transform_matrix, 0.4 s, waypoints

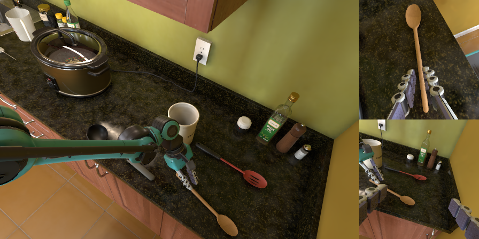R 400 -353 242, 92 10 -38, 12 -99 2, 116. L 595 -133 57, -3 -51 -86, -98 17 -7, 16. Camera 275 -199 793, 57 27 -77, 54 -84 10
right matrix: 0.373 0.120 0.920 0.400 0.066 -0.993 0.103 -0.353 0.925 0.022 -0.378 0.242; gripper: 0.116
left matrix: -0.180 -0.983 -0.028 0.595 -0.842 0.169 -0.513 -0.133 0.509 -0.068 -0.858 0.057; gripper: 0.016

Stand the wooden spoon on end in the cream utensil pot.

right matrix: 0.373 0.119 0.920 0.401 0.066 -0.993 0.102 -0.354 0.926 0.023 -0.378 0.241
left matrix: -0.226 -0.973 -0.055 0.592 -0.831 0.222 -0.511 -0.140 0.509 -0.070 -0.858 0.064; gripper: 0.028
